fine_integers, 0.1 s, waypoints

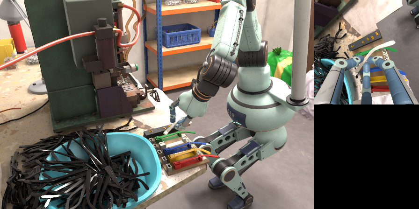R 487 244 86, 26 -45 -86, -49 70 -51, 8, tips 0 -16 148, 9 5 147, -9 5 147. Base. Camera 847 926 593, -34 -80 -49, -92 40 -3
48747,24361,8591,-8629,27856,-7886,817,0,-1646,14783,863,471,14684,-861,504,14654,0,0,0

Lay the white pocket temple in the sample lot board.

48659,24655,8021,-6523,28841,-5942,464,0,-1324,14664,857,275,14647,-748,368,14589,27,-24,2
